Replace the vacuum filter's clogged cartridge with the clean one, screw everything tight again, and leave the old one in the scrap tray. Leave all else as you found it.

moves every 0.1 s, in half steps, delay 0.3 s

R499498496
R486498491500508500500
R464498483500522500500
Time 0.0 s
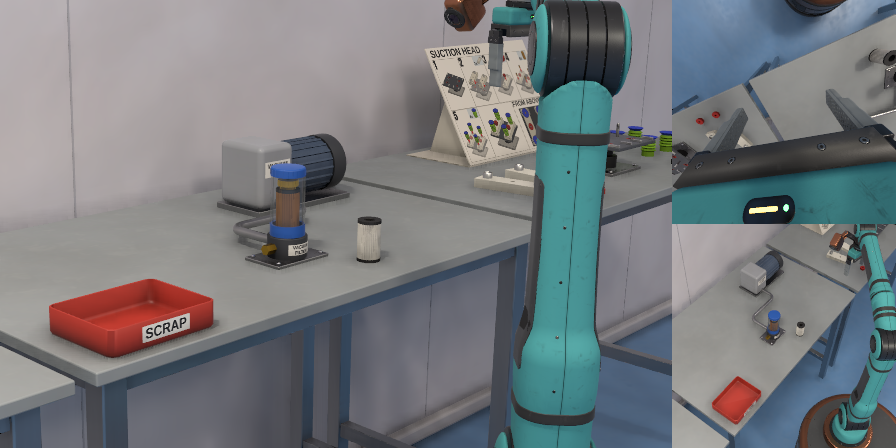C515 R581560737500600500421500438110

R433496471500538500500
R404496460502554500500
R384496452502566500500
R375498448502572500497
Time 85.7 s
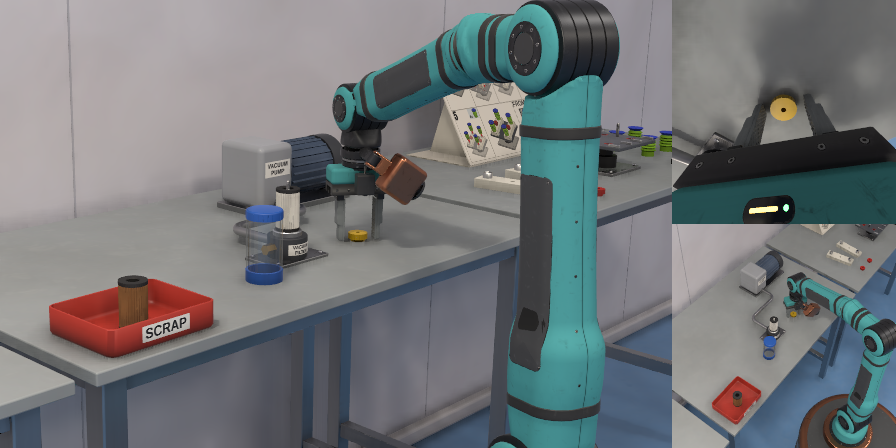C515 R512629728500600500597500524033

R502498500500500500492
R500498498
hold
hold
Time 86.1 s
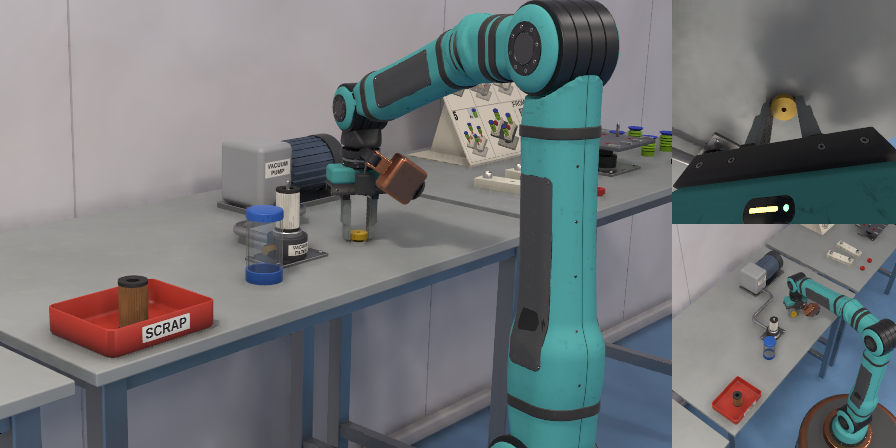C515 R513629728500600500597500524032

hold
R502472498
R502442498
R502404498
R500380498
R497366496
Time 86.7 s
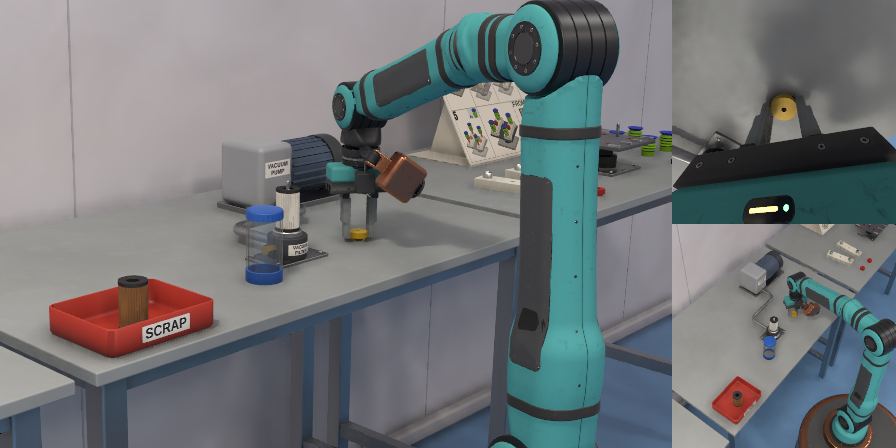C515 R513625728500600500597500524032

R492364491500498500500
R479380476500494500500
R461402457500488500500
R436434433500482500500
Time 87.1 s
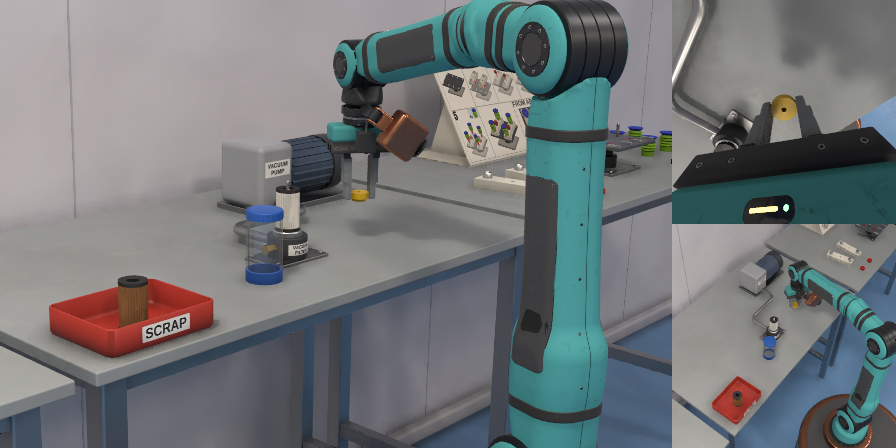C515 R512605728500600500597500525032

R418462415500476500500
R405482403500472502500
R402490399498470502500
R407494404498472502500
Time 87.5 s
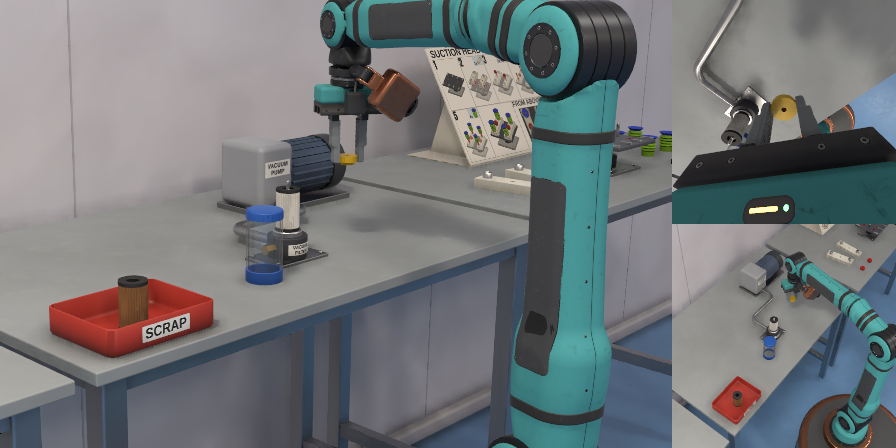C515 R503592719501600500594499533032

R418498415498474500500
R438512437498482500500
R461524459498488502500
R482524479
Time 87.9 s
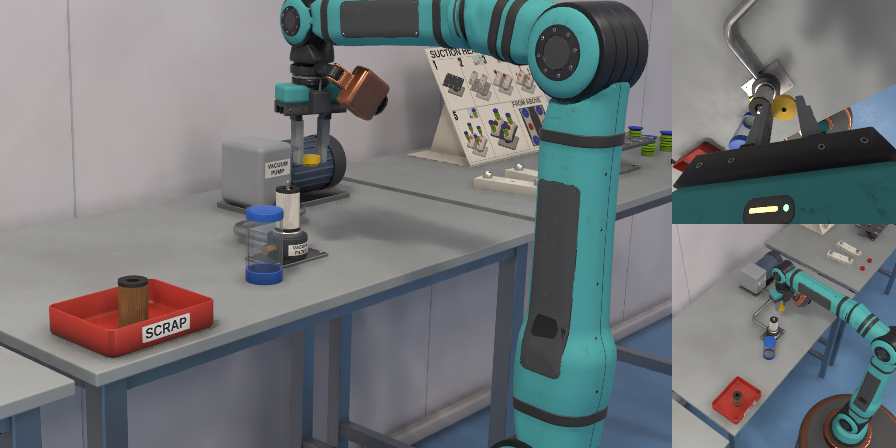C515 R488591703501600501588499548032

hold
R499502496500498500500
hold
hold
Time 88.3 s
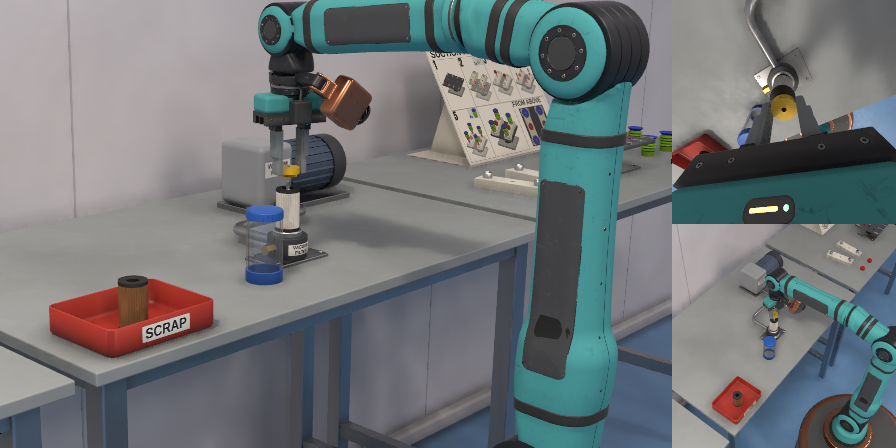C515 R483594698500600500585500552032

hold
R502502498
R500506498
R500508498
R500508498
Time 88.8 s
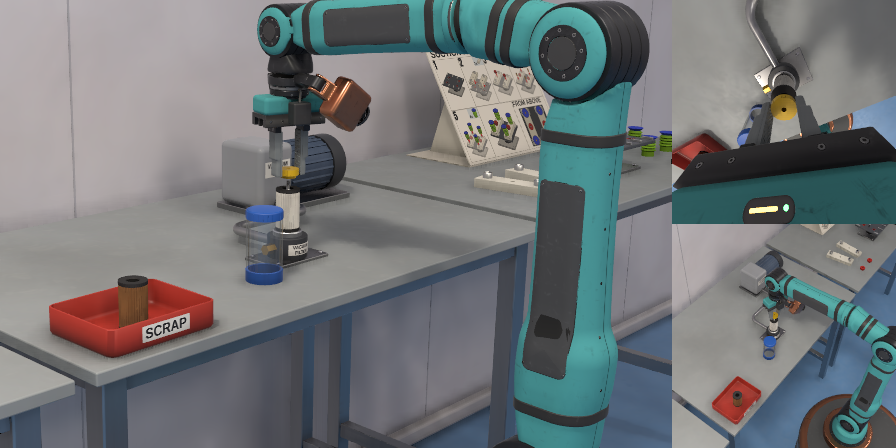C515 R482594697500600500585500553032

R502510498
R502510498
R502510500
R502508500
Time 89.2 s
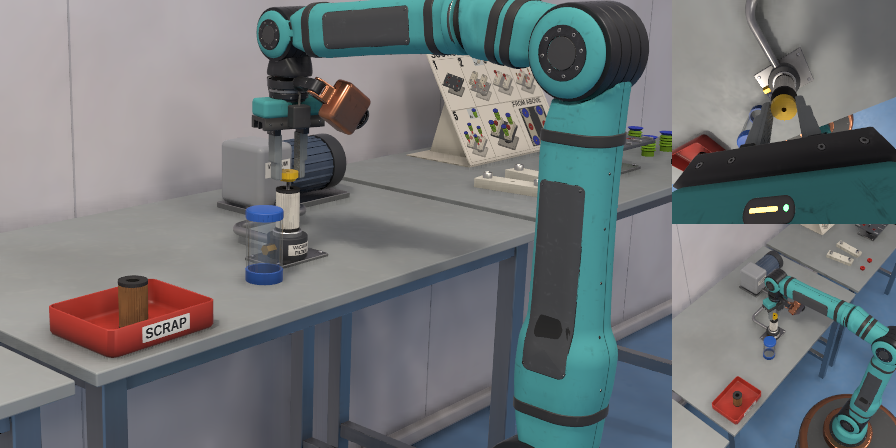C515 R482596697500600500585500553032

R502504500
hold
hold
R502500498500530500500
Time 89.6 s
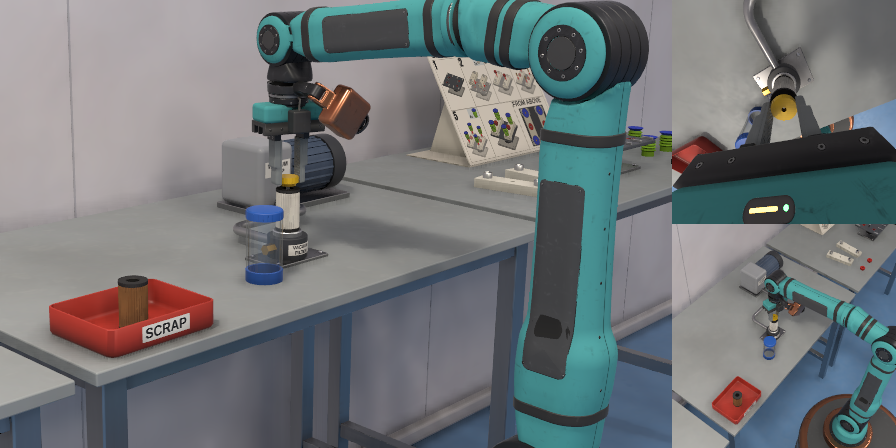C515 R482598697500600500585500553032

R502500498500562500500
R502500498500600500500
R502500498500622500500
R502500498500636500500
